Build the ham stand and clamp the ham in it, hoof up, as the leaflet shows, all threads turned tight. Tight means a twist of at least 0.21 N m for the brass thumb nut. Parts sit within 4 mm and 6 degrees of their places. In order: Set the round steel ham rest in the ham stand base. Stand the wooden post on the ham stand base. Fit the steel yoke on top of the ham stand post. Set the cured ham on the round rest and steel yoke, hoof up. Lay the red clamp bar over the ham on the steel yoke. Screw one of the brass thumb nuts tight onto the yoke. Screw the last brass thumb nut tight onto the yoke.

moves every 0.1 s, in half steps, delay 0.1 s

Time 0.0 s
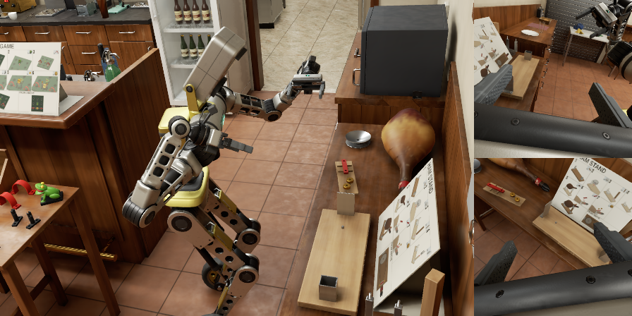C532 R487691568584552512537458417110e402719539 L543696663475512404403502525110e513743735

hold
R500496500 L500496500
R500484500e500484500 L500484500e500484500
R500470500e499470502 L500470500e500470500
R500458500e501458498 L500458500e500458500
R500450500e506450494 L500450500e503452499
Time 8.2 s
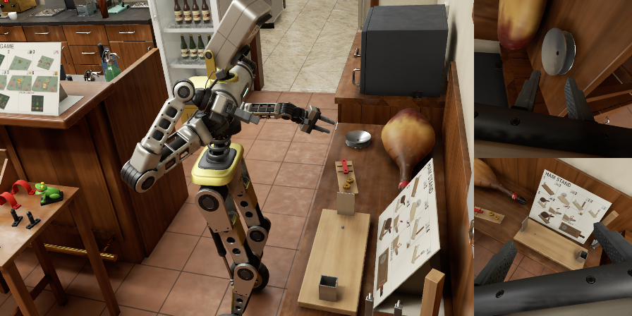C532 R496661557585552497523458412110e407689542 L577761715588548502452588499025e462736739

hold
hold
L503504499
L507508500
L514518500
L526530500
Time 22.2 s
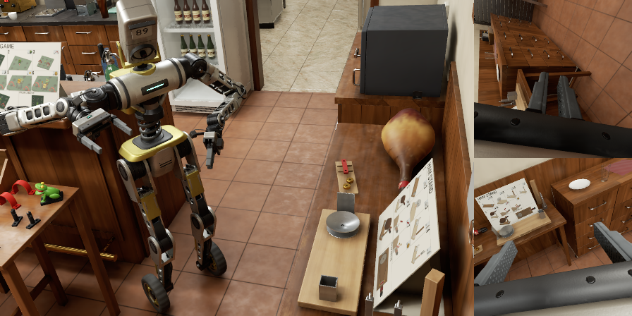C532 R390669561575534443440500420110e285671616 L444753645485547413509588546015e474729761

R505502496 B503500493
B514500484
B525499470
R499502497 B534498458
B542498447
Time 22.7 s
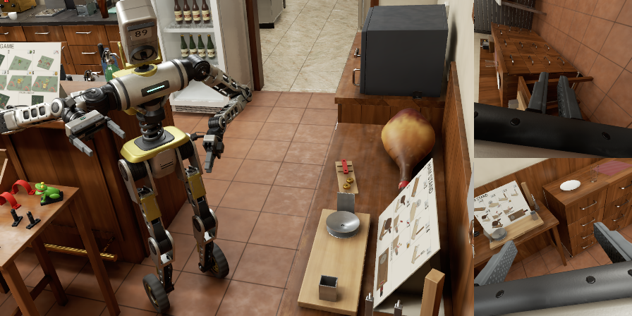C532 R384669555571534438434500425110e283671618 L444753635479547414513588546015e480729752

R498500499 B549497438
B555497432
B559496427
L498500499 B561496424
B561496424
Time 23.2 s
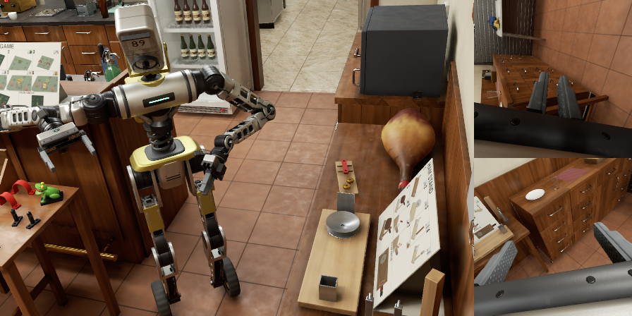C532 R363669535553534423418500443110e280671621 L441753597458547422523588541015e504729705

R497500501 B559496427
B555496432
B550497438
R500500500 B543498447
B534498457
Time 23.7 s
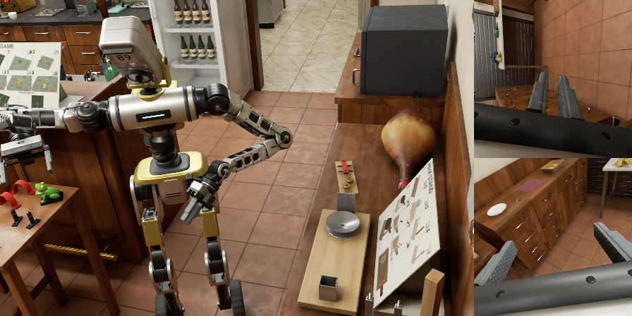C532 R336670519532534412406500466110e278671625 L427753560440548436533588534015e516729646

R502500501 B525499469
B515500481
B505500494
R503498502 L503500502 B501500504
B503500512
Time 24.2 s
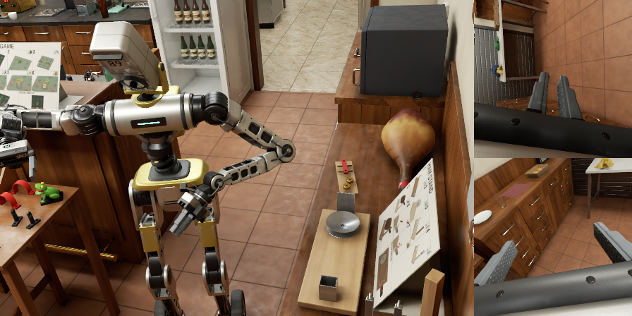C532 R327670515525534409403500474110e278671625 L421753549435548441536588531015e516729622

L501500498 B507500519
B510500525
R501500498 B512501532
B514501538
B517501545
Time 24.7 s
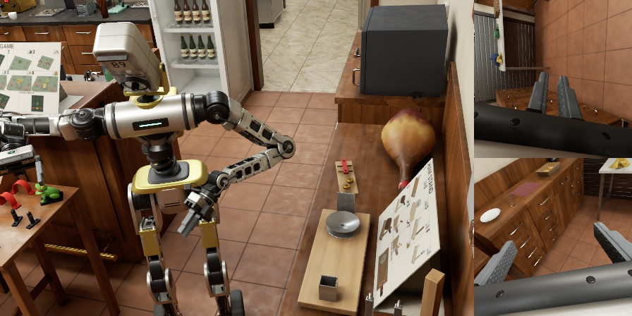C532 R338669504533534412406500465110e279671611 L429753546441547435533588534015e517729627

R501500498 B519500550
B520501556
R501500498 L502500501 B522501561
R503500499 B524501566
B525502570
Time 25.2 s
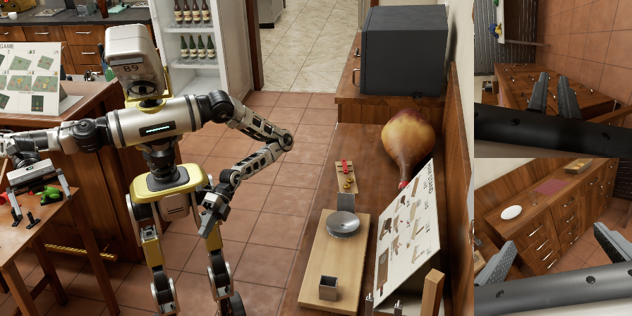C532 R367669482550534421415500447110e286671576 L447753542455547424525588540015e516728639

B527502573
B528502576
R502500501500498500500 B529502580
B529502582
B530502583
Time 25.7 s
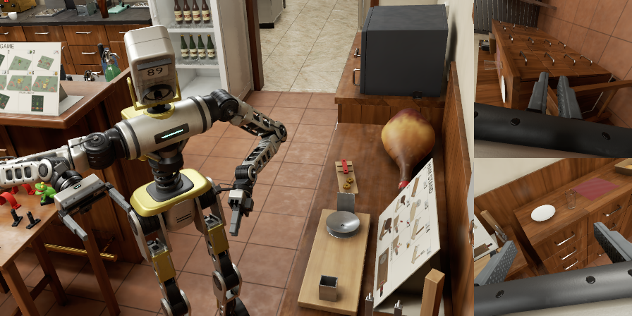C532 R413670461571534439435500424110e308671529 L473753542479547415513588546015e512728654

R500500500 B530503584
B531503584
B531502584
B530502583
L500500500 B529502582
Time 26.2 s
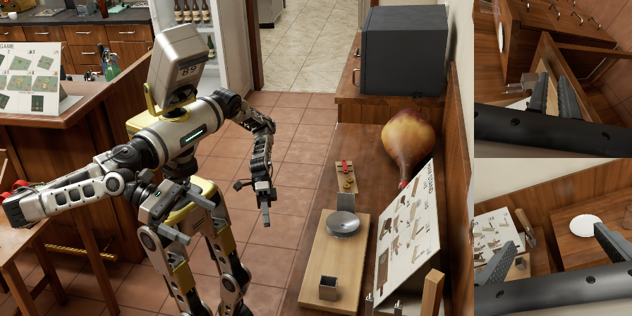C532 R469670455587534464462500407110e348671487 L500753551507547412498588547015e502728670

B529502580
B528502577
B527502574
B525502570
B524502566
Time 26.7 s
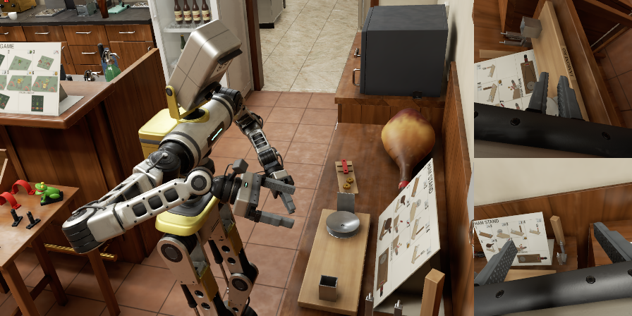C532 R515670464593534489488500401110e395671460 L520753564530547417485588545015e488728680

B522501561
B520501556
B518501551
B517501545
R498500499 B514500539
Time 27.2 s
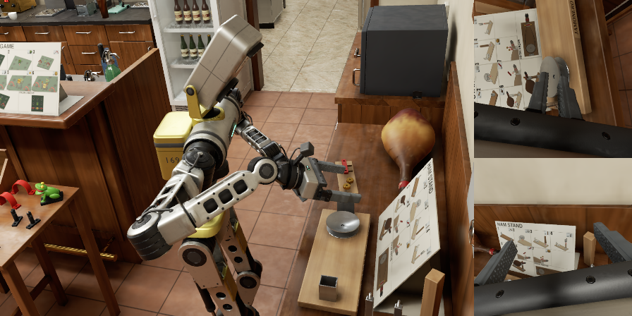C532 R553670483593534512512500401110e435671450 L534753581549547427475588540015e476728686

B512500533
R497498498500502500500 B509500526
B507500519
L501500498 B504500512
R498500499 L499500497
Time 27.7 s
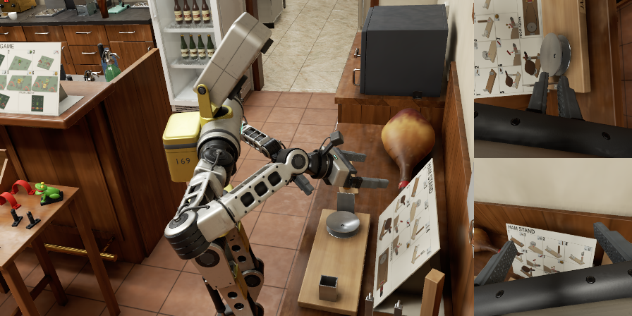C532 R568669493592534520522500402110e456671449 L539753589556547432471588537015e470728687

hold
hold
hold
hold
R505502492499498502460
R512504477498494503460
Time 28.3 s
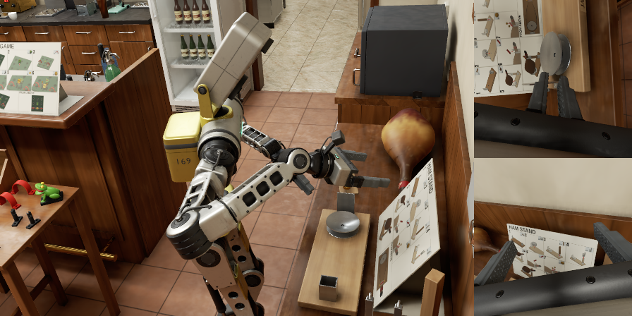C532 R568670493592534521522500402110e457671449 L539753589556547432471588537015e469729687

R524512458496488507478
R534522441493484512500
R541534427492478516500
R541544419491474518500
R537558419489472517500
